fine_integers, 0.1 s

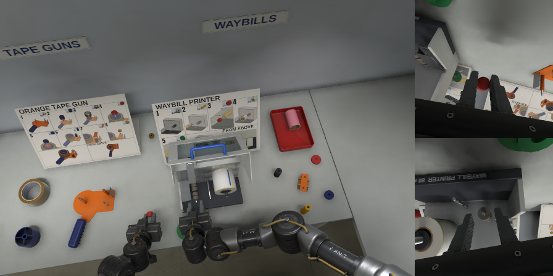R 591 81 83, 76 -30 -58, 25 95 -17, 35. L 611 254 117, 64 -30 -71, 34 94 -9, 20. Camera 300 134 1293, 40 -16 -90, -40 -92 -2
59097,8136,8294,1821,21969,-3357,3464,61097,25429,11653,3681,23438,-2704,1989

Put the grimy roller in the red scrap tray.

60129,7628,7629,1814,21978,-3345,3464,61107,25407,11653,3682,23441,-2699,37
